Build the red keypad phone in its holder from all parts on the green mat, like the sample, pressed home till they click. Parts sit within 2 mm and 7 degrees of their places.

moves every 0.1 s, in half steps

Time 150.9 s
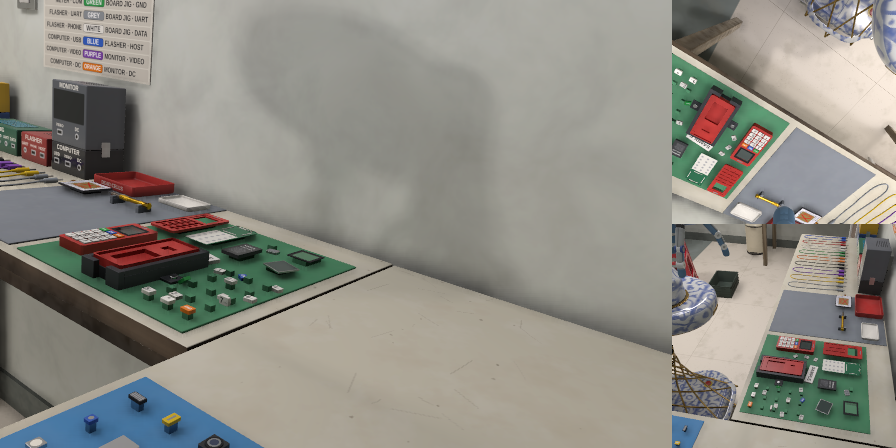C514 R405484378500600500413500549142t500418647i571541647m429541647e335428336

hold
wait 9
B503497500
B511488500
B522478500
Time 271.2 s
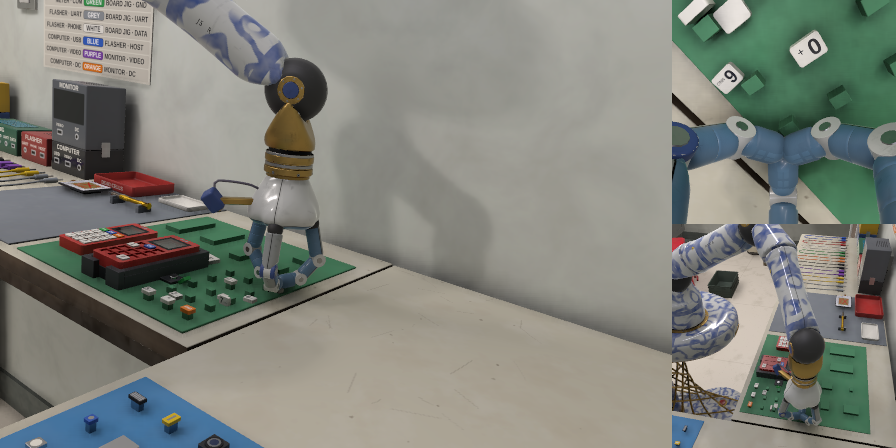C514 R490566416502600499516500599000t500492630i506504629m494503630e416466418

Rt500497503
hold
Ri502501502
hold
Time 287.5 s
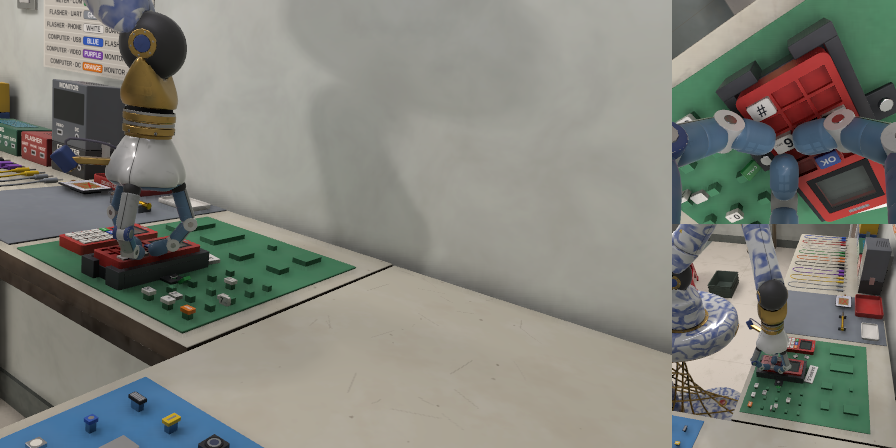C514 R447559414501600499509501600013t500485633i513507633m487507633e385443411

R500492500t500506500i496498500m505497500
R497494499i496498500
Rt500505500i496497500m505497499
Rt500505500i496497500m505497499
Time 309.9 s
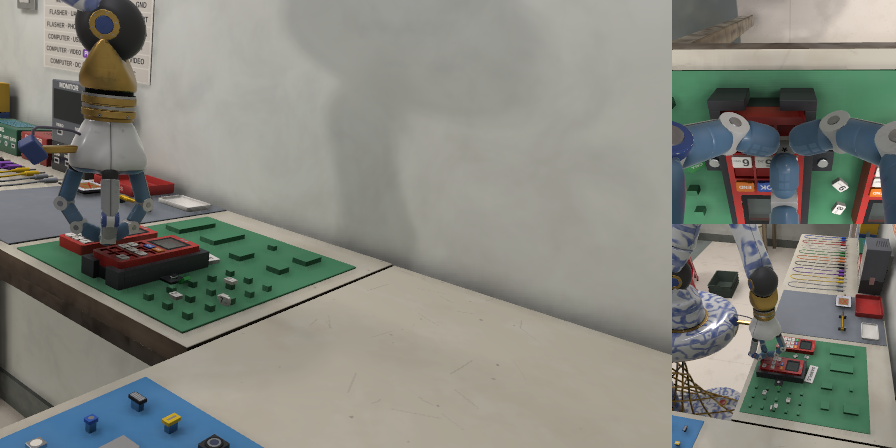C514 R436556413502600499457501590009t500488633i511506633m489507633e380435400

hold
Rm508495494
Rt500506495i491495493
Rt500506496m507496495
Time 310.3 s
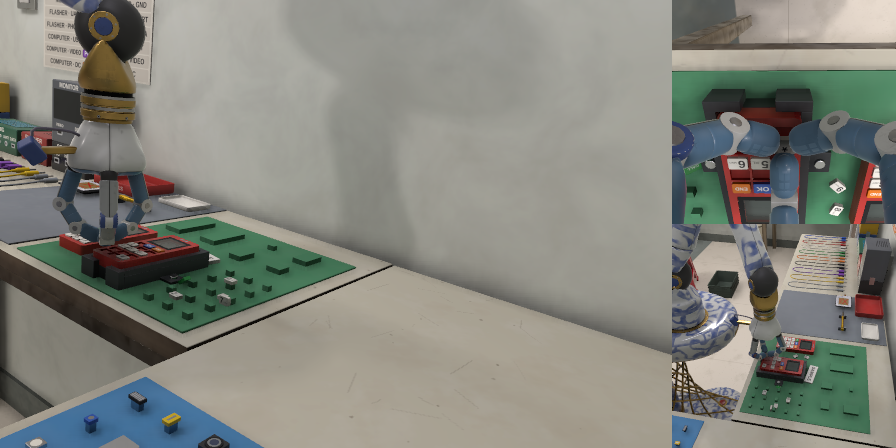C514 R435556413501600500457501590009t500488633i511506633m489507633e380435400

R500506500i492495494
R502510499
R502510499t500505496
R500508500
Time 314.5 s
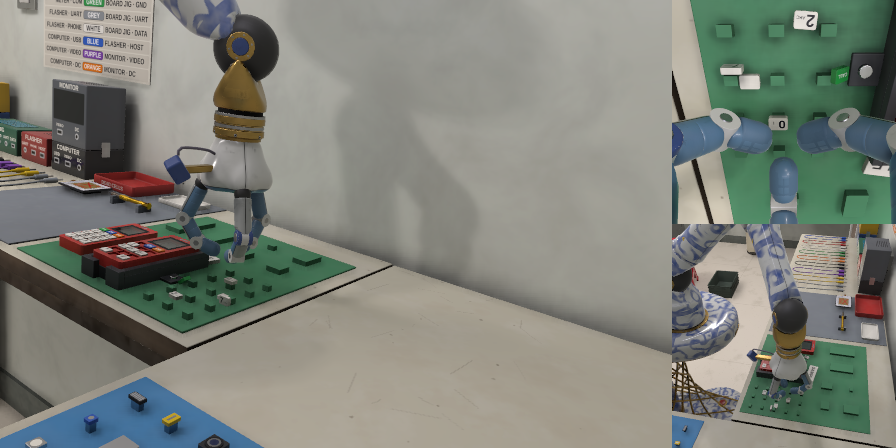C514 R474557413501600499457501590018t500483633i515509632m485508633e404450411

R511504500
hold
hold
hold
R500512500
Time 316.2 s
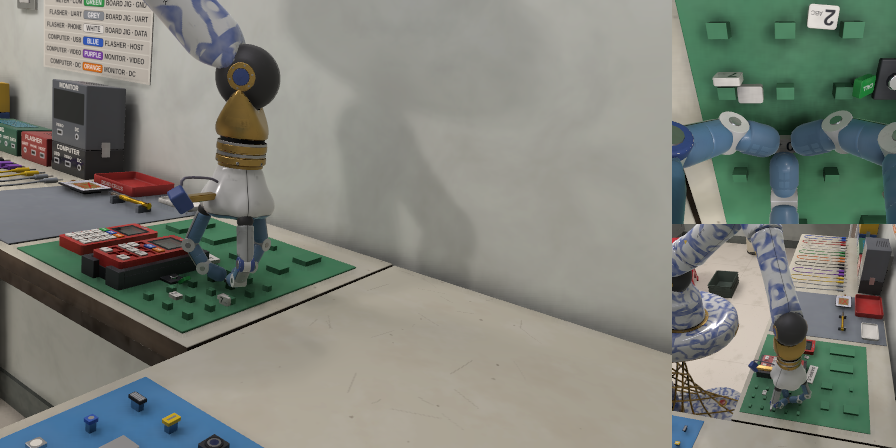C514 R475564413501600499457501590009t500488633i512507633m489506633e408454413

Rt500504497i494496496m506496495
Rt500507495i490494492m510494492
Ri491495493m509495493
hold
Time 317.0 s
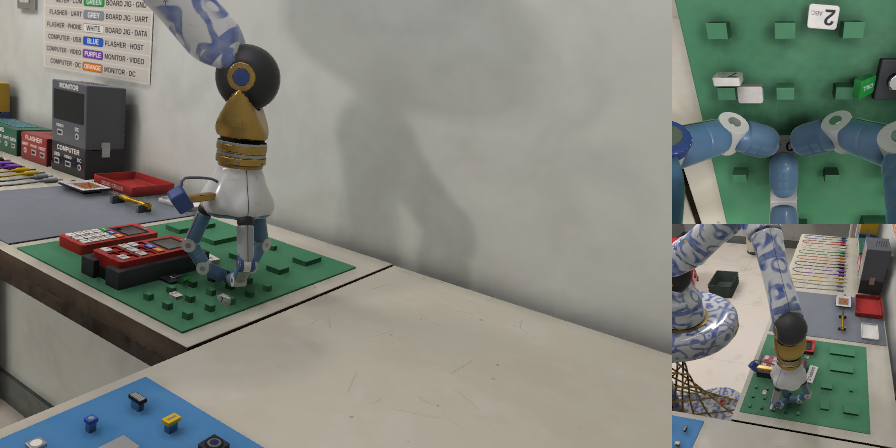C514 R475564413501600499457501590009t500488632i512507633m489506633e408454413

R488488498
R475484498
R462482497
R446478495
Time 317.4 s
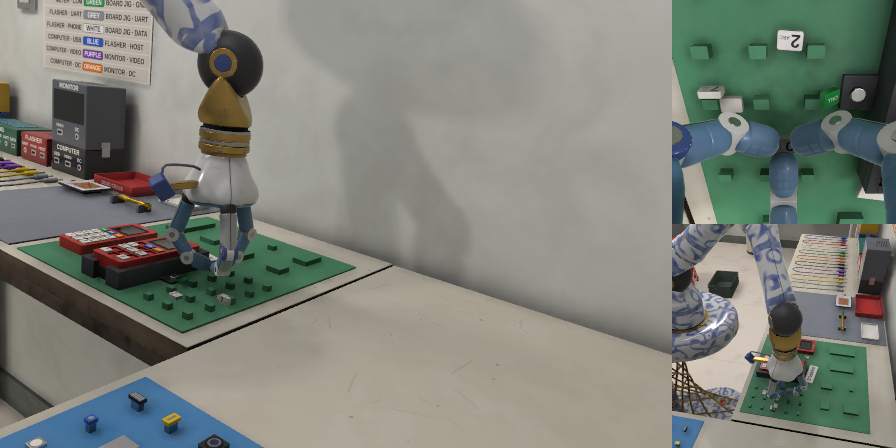C514 R469561413502600499457501590009t500488632i512507633m489506633e404450411

R433476496e444462487
R422478496t500507495i490494492m510495492e438462483
R420480495t500508495i489493491m511494492e439462474
R423482494t500509494i487493490m513493491e444464470
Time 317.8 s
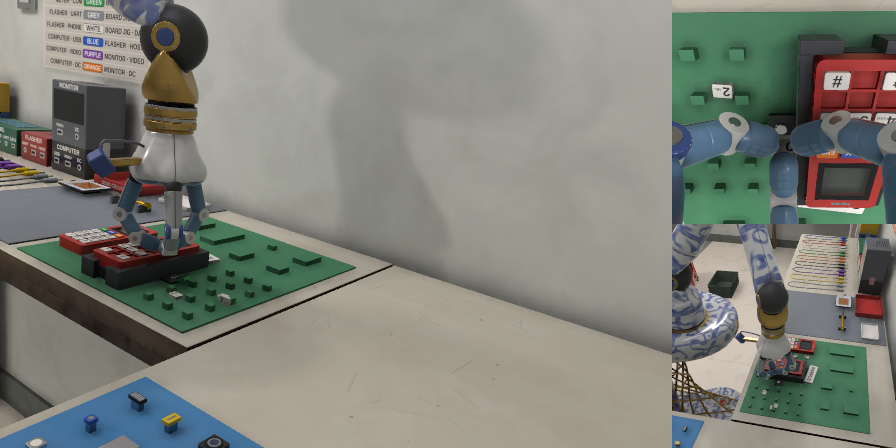C514 R452556412502600500457501591009t500488632i512507633m489506633e391441406

R430486493e451468471
R439494495
R453500496
R471504497
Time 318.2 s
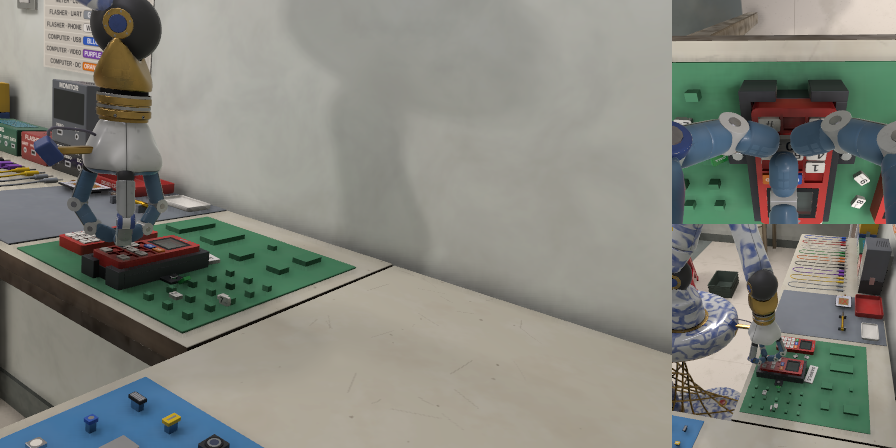C514 R440555410502600500457501590009t500488632i512507633m490506633e383436400

R484506498
R492504501
hold
hold
hold
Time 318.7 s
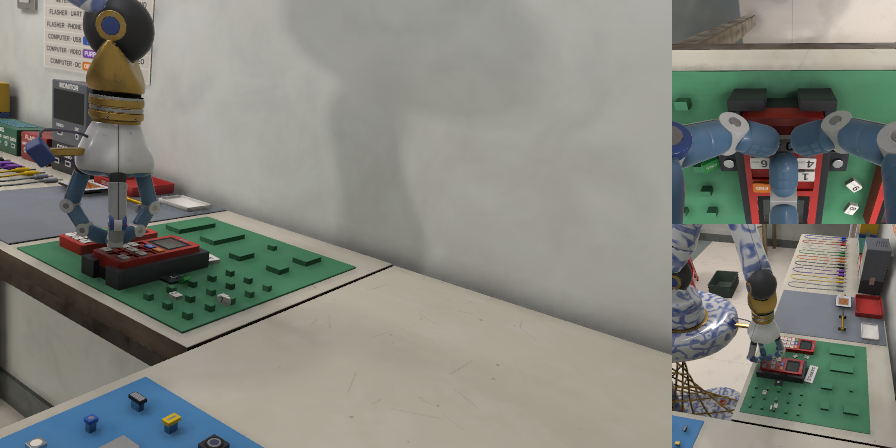C514 R439556410501600500457501590009t500488632i512507633m490506633e382436400

R503506501
R503512501
R503514501
R500510500500502500500
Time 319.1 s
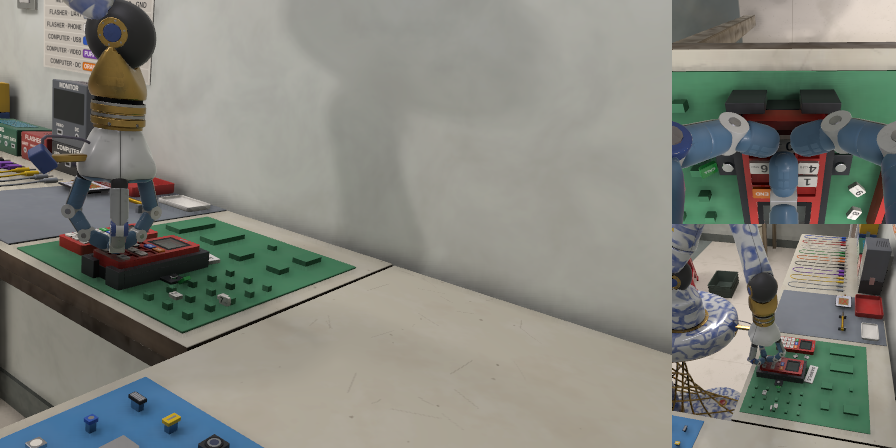C514 R439558411501600499457501591009t500488632i512507633m490506633e383437402

R500506500
R500504500t500507496i490494493m510495493
Rt500502499i497498498m504498498
Rt500499500i501500500m499500500
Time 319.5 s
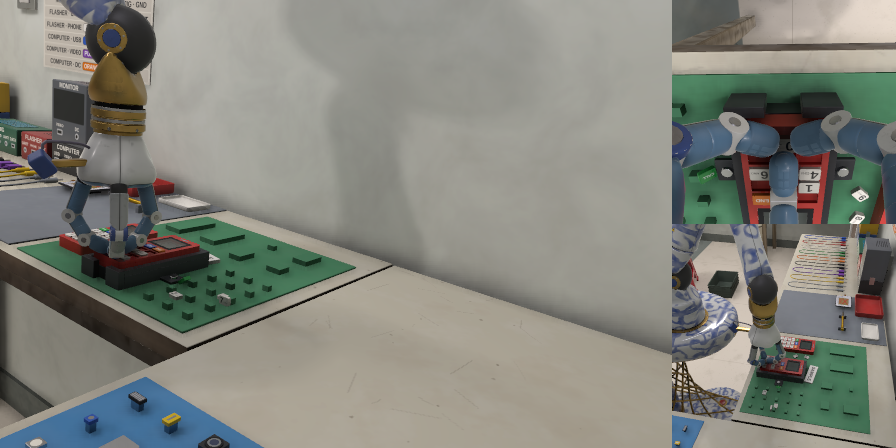C514 R439559411501600499458501591009t500488633i512507633m490506633e384437402

Rt500498500i501501500m499501500
Ri502501500m498501500
hold
hold
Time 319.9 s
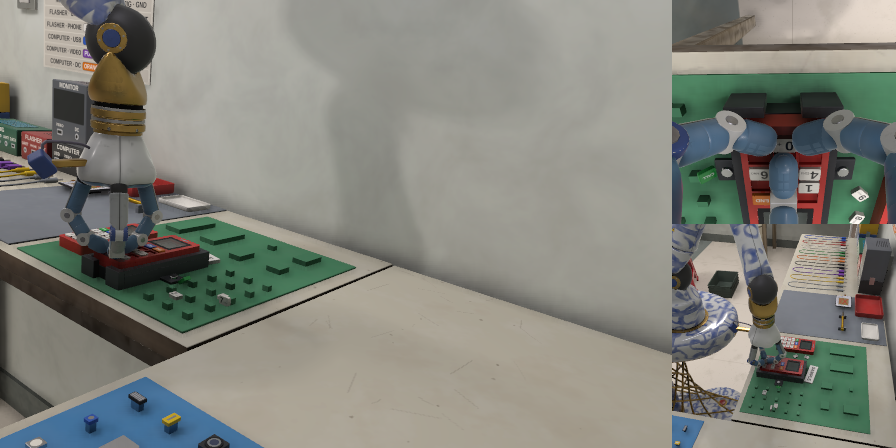C514 R439559411501600499458501591012t500486633i513507632m488507633e384437402

R500496500
R500494500t500503500i498499500m503498499
R500494500t500505500i496498500m505497499
R498496501t500505500m505497499
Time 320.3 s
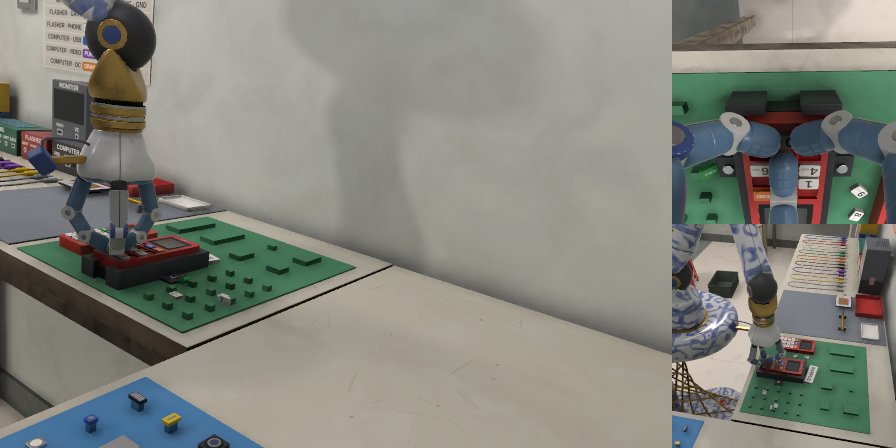C514 R439558411501600500458501591006t500489633i511506633m491505633e383437402

Rt500505500i496498500m505498500
Rt500505500i496497500m504498500
Rt500505500i496497500m504498500
R502502499i495497500
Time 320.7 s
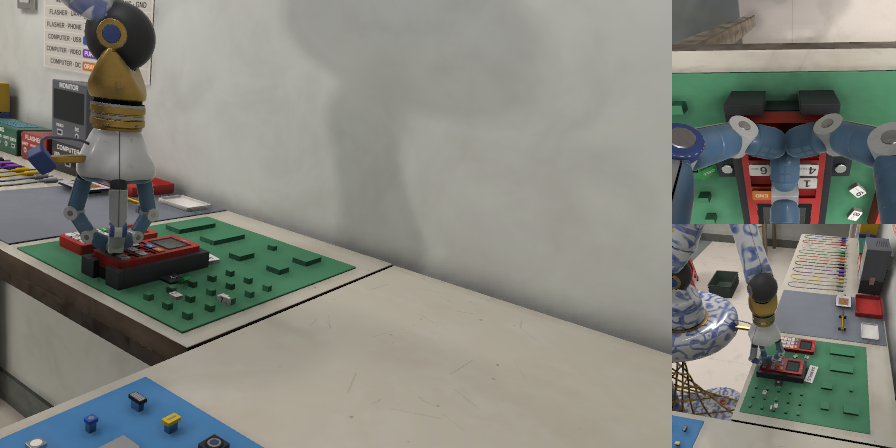C514 R439558411501600499458501591000t500493634i508504634m494505634e383436401

R500506500t500503498i497499498m503497497
R500508500t500504497i496498497m505496496
R500510500t500506496i494496495m507495495
R500510500t500509494i489494492m512492491
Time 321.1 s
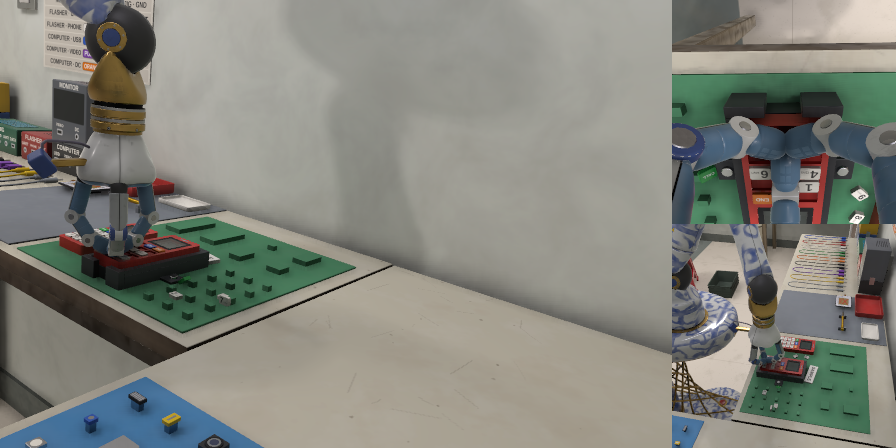C514 R439559411501600499458501591000t500493633i507504633m494505633e384437402

Rt500512492i486492489m515490488
hold
R498508501
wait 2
R498498501
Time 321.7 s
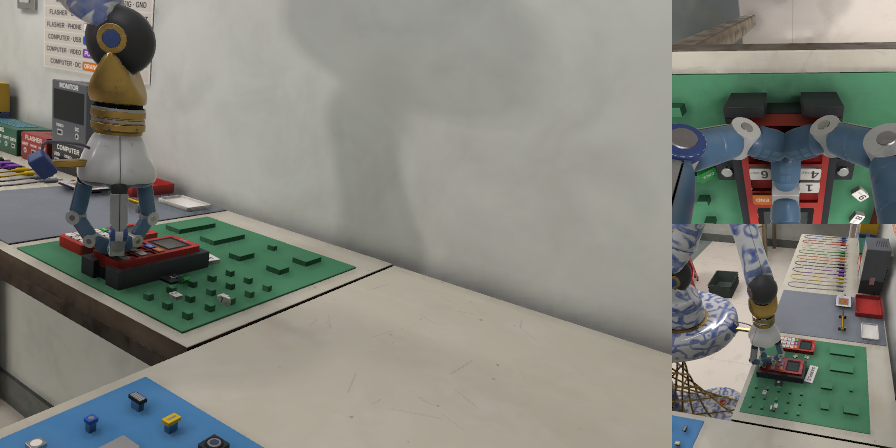C514 R439559411501600500458501591000t500495633i506503632m495504633e384437402

R499488498t500510493i488493490m513491489
R508482494t500505495i492496493m508494492
R520484491t500496498i501501497m498500497
R535492485500502500500t500490500i508505500m491504500
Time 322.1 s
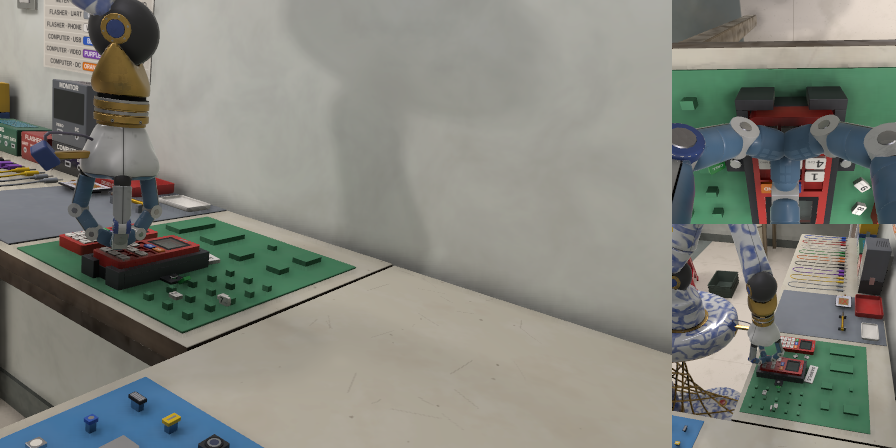C514 R441556410501600500458501591000t500493633i507503632m494504632e384436401

R549498477500504500500t500490501i508505501
R560504472500506500500t500493501m493504501e539520520
R566508472499508498500t500497500
R559510475499508498500
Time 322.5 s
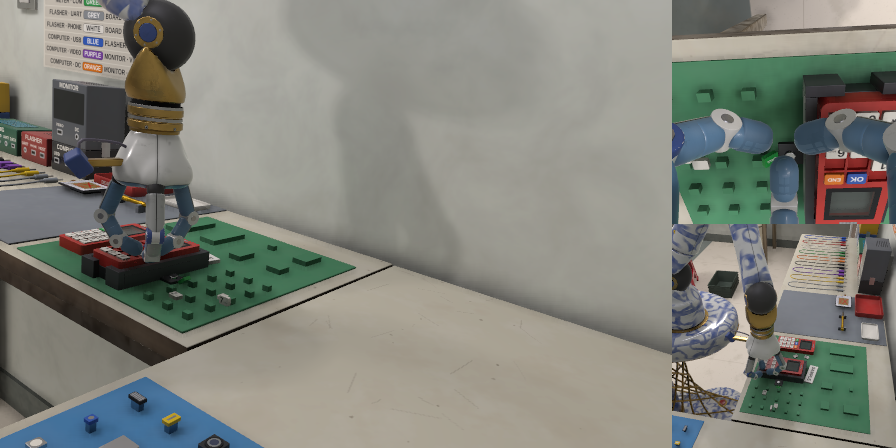C514 R453557404501600499462501592016t500484633i514508633m486508632e392440404

R545508478
R531508487502502499500
R518508492
R509504496
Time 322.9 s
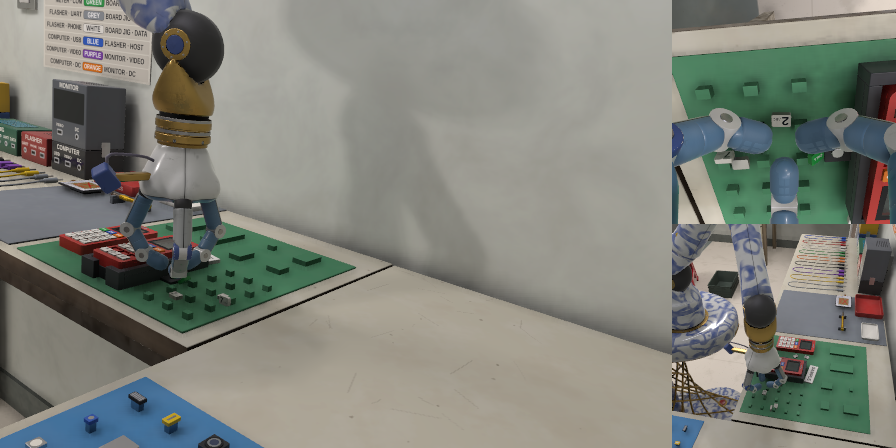C514 R461559401501600500464501593017t500483633i514508633m486508632e399443405

hold
hold
R500514500
R500526500
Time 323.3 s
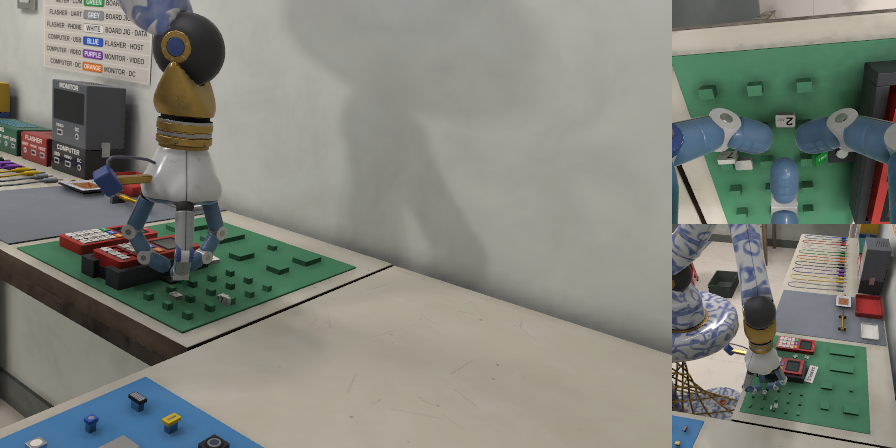C514 R461560401502600500464501593017t500483633i514508633m486509632e399444405

R500532500
R500528500
R500520500
R500512500
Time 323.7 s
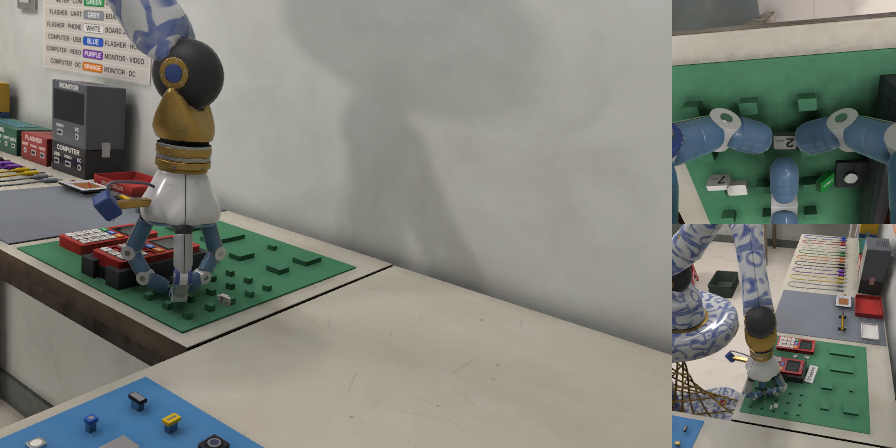C514 R461566401501600499464501593017t500483633i514508633m486509632e403446407

hold
R500502500
hold
Rt500505500i495497500m504497500
hold
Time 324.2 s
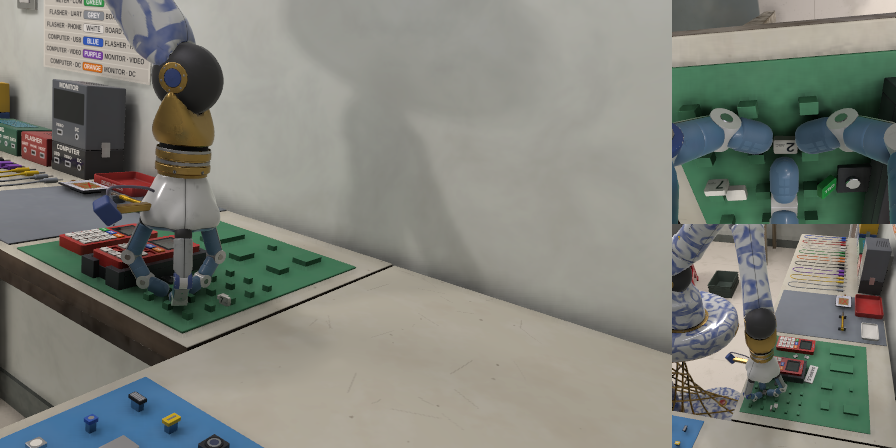C514 R461567401501600499464501593016t500484633i514508633m486508632e403447407

R500500500500502500500t500505500
Rt500501499i498499498m502499499
Rt500503497i495497496m505498496
hold
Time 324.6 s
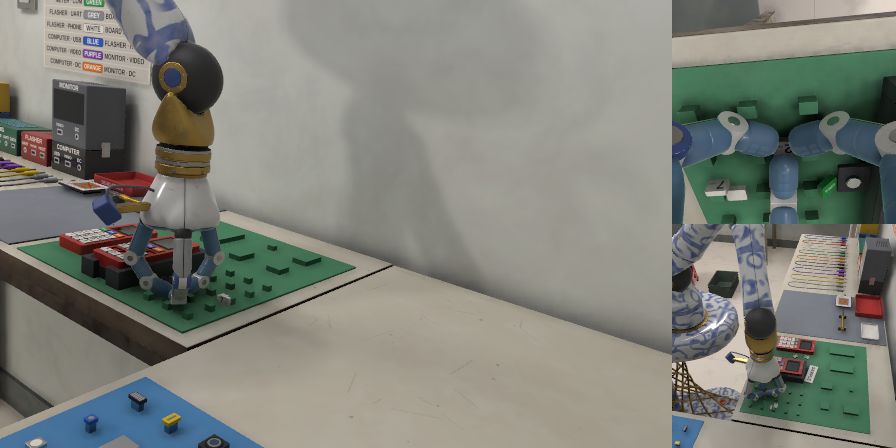C514 R461567401502600499465501594009t500487632i511506632m488506632e403447407

Rt500504498m505497497
Ri494497497m506497497
Rt500505497i493497496m506496496
Ri493496495m507496495
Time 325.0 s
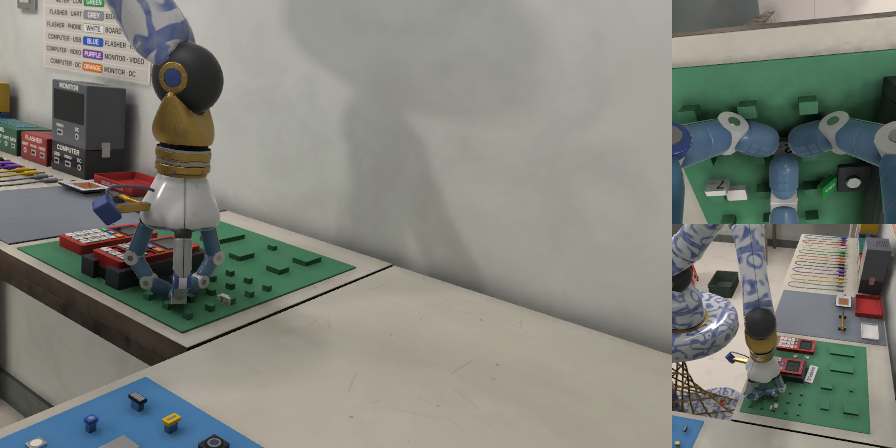C514 R461567401501600499465501594009t500488632i511506633m489506632e403447407

hold
R500496500t500506496i491495494m509495494
R498488501
R492478508500498500500t500507495i490495493m510494493e478490501
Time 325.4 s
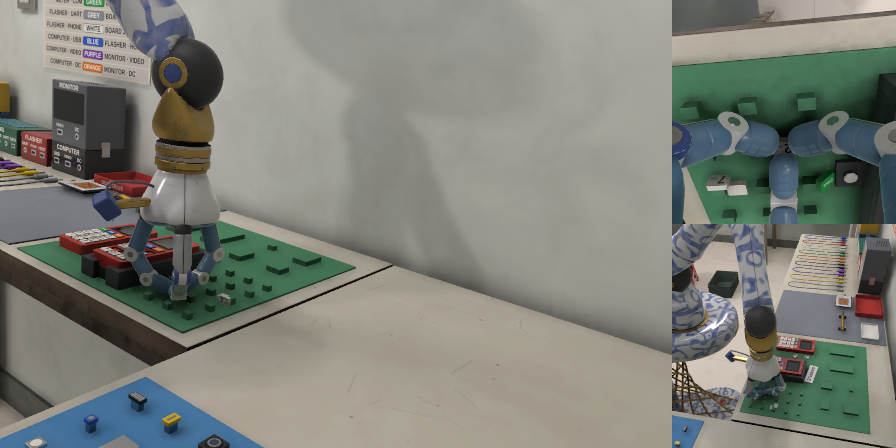C514 R461565401501600500465501594009t500488632i511506633m489506632e402446407

R483468516e466484502
R473460529500496500500t500509495i489494492m511493492
R463454540500494500500t500509494i488494491m512493491
R453456548498494501500i487493490m513492490
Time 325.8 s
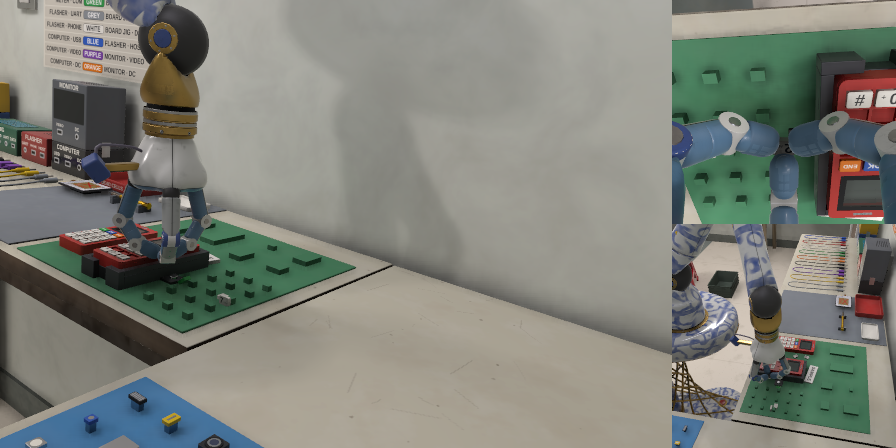C514 R454556408502600500462501592009t500488633i511506633m489507633e393441405

R448464552498494501500
R456482549499494503500
R466506538
R479518527500498500500e489508515
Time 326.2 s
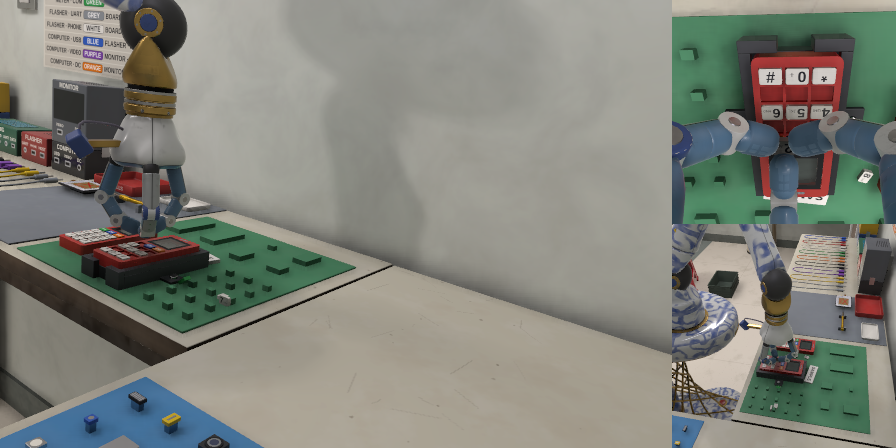C514 R445554418501600499459501591009t500488633i511506633m489506633e385438405

R488518514500498500500e496508515
R495512504e501506508
Re503502503
hold
hold
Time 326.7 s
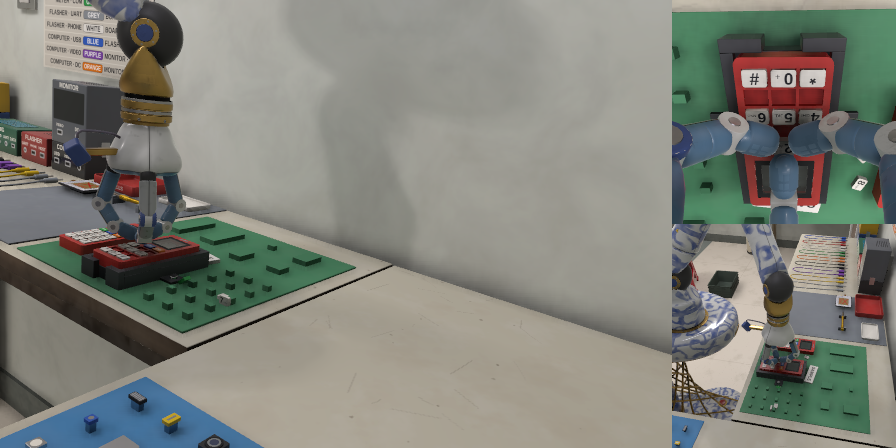C514 R445556419501600499458501591009t500488633i511506633m489506633e384440407

hold
R499506498
R499510498
R500512500
R500510500
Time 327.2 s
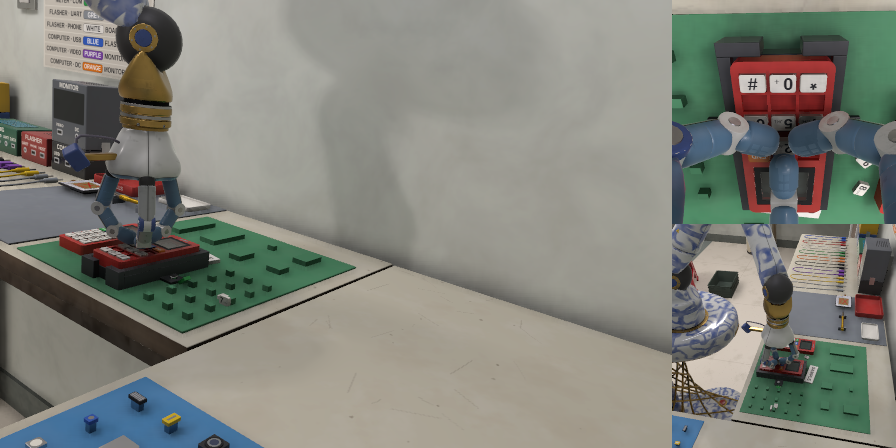C514 R444558419501600499458501591009t500488633i511506633m489506633e385440408

R500508500
Rt500507495i490495493m510494493
Rt500503498i496498498m504498498
Rt500499500i501500500m499500500
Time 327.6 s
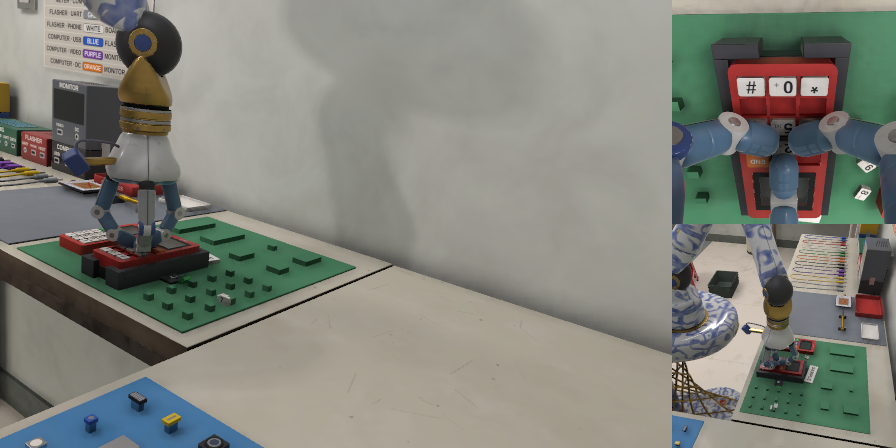C514 R444559419501600499458501591009t500488633i511506633m489506633e386441408

Rt500498500i501501500m499501500
Rt500498500i502501500m498501500
hold
hold
R500498500t500499500
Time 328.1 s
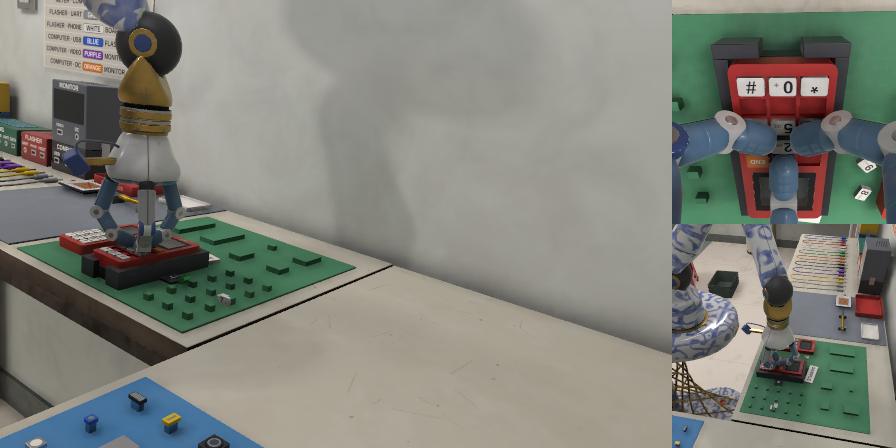C514 R444559419501600499458501591012t500486633i512506632m487507632e386441408

R500494500t500503500i498499500m502499500
R500494500t500505500i496498500m504498500
R502494499
Rt500505500i496498500m504498500
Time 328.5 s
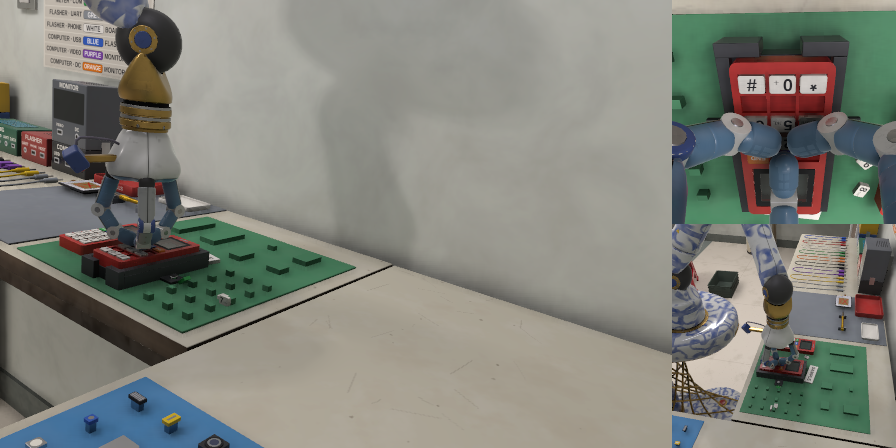C514 R445558419501600499458501591006t500490633i509505633m490506633e385440407

R500500500t500505500i496498500m504498500
Rt500505500i496498500m504498500
R500502500i496498500m504497500
R500504500t500502498i497498498m503498498
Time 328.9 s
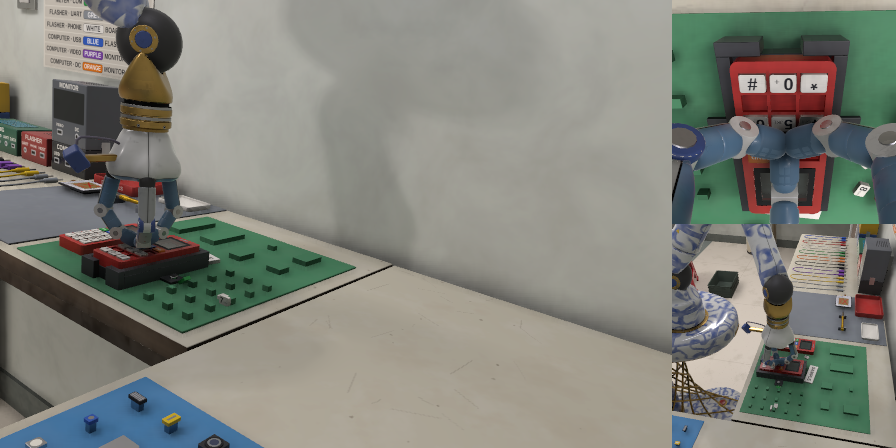C514 R445558419501600499458501591000t500493634i507505634m493505634e385440408

R500508500t500504497i495497496m504497497
R500510500t500506496i493496495m506496495
R500510500t500509494i489493491m510494492
Rt500512492i486491488m514492488
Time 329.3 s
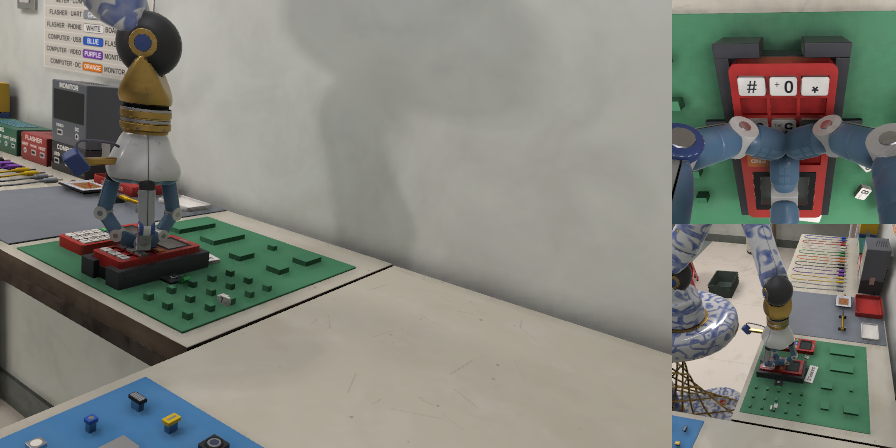C514 R445559419501600499458501591000t500493633i507505633m493504633e386441408

hold
Rt500510493m512492490
hold
Ri487492490
R501496502
R502488499
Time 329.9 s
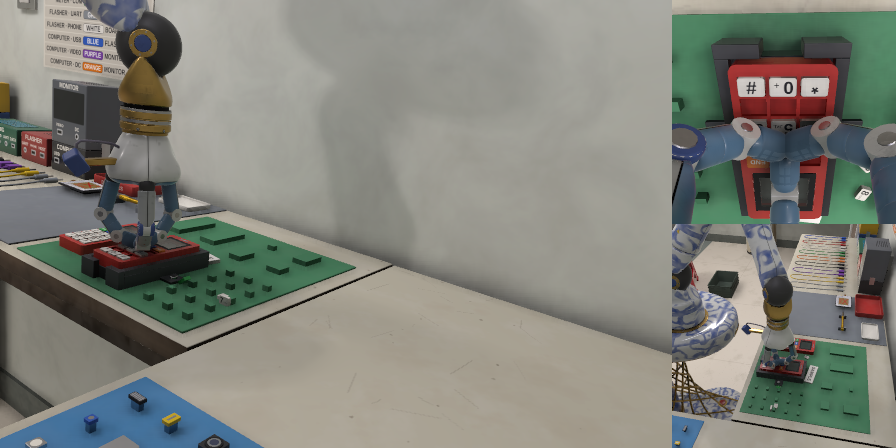C514 R445559419501600499458501591000t500495632i506504632m494504632e386441408

R506484498t500505495i492495493m508495493
R512486493500502500500t500496499i501500498m499500498
R523490488500512500500t500490500i507504500m493504500
R532494482500524500500i508504501m492504501
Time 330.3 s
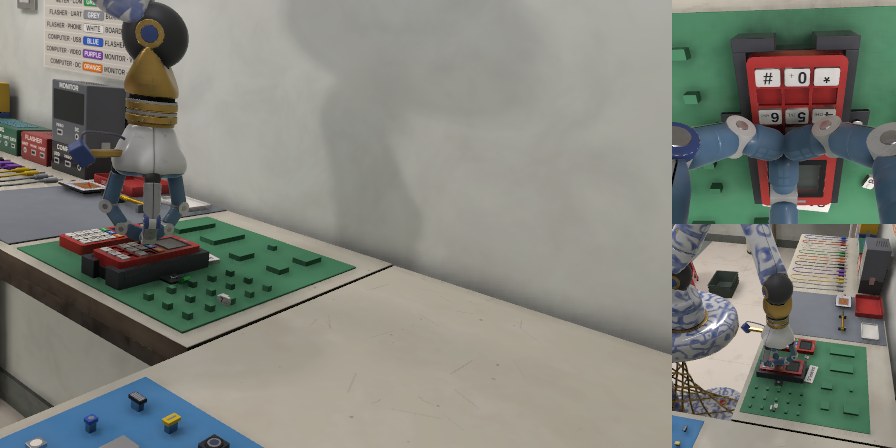C514 R447556417501600499461501592002t500490632i508504632m492504631e386440407

R543496477500538500500e519518520
R551498472500550500500
R553500471498560501500t500499500
R555500470497564499500
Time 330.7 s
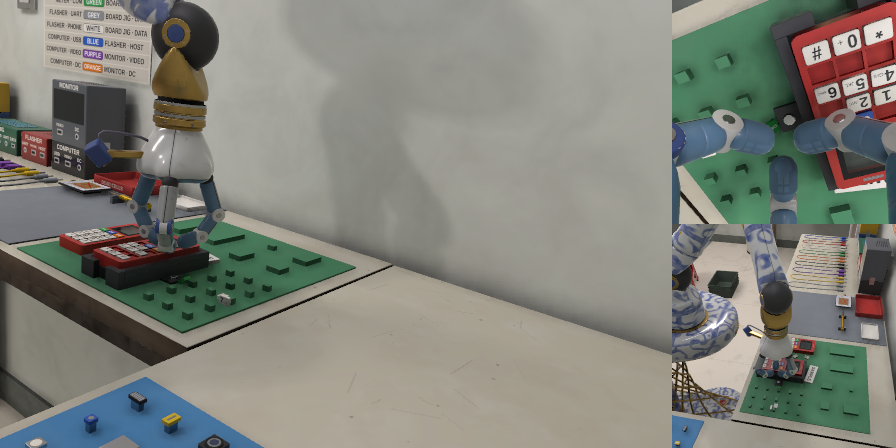C514 R457556412500600498496502600015t500485632i514508633m486508633e392445411

R555502470497566499500
R553502471497566499500e536538528
R549504472497558499500e534538524
R546506476499548498500e535532516
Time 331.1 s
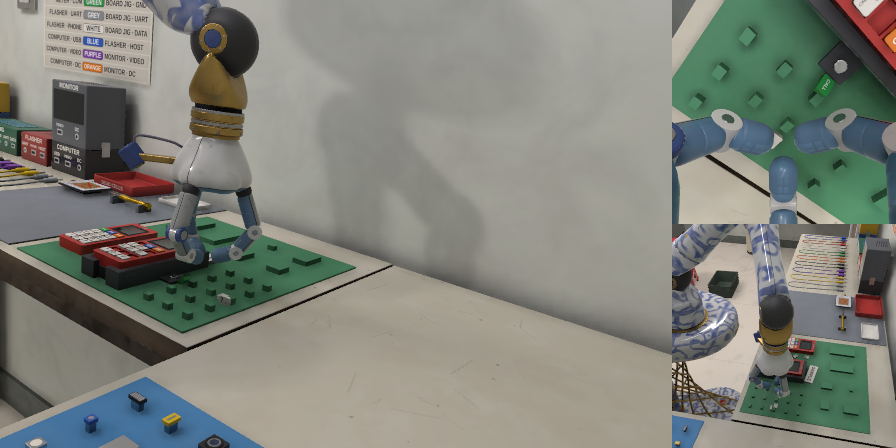C514 R469556405499600496542504591016t500484632i514508633m486508633e399453417

R539506479499536498500
R530506483499524498500
R519504488499514498500
R514504492
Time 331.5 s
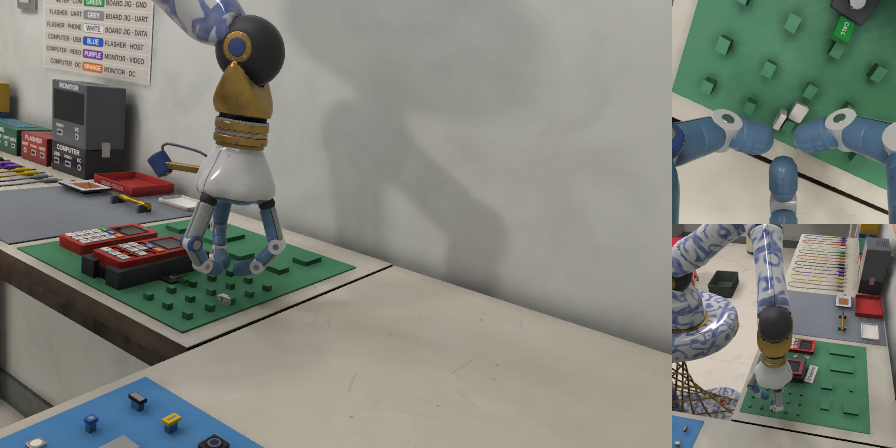C514 R475557402499600496560504580016t500484632i514508633m486508633e405457418

hold
hold
hold
R499508498
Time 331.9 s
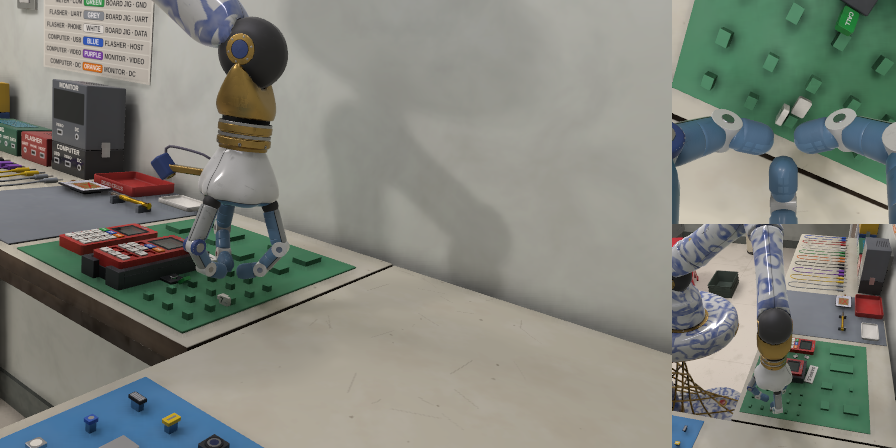C514 R476558401500600496560503580016t500484632i514508633m486508633e406457418

R499516498
R500524500
R500528500
R500526500
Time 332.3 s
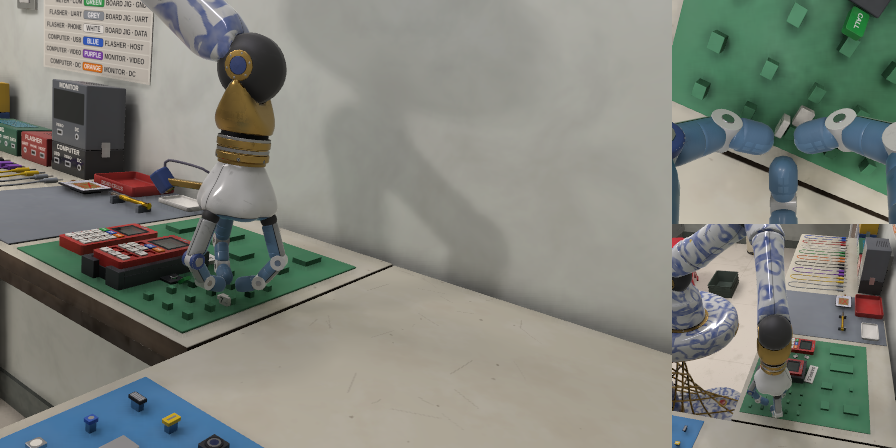C514 R476562401500600496560504580016t500484632i514508633m486508633e408459419

R499520498
R499512498
R500506500
hold
